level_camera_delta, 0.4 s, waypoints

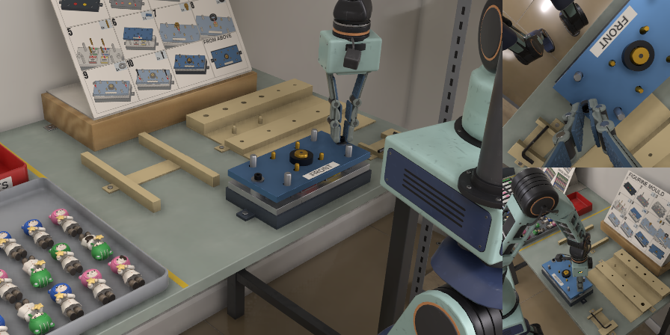R 178 548 1155, 0 100 0, -98 0 -19, 11. Base. Camera 1436, 1 48 88, 100 -2 0

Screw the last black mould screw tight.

R500500500500549500489 B500500500
